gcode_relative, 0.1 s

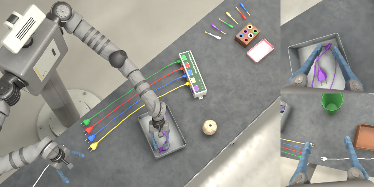R 461 -380 244, 34 0 -94, 0 -100 0, 124. L 762 -43 38, 34 -44 -83, -88 -45 -12, 38. Camera 974 -544 2145, -20 32 -93, 88 47 -3

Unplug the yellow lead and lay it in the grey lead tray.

T2 G91 G1 X-2.6 Y4.5 Z20.3 A0.0 B0.0 C0.5 S38.4
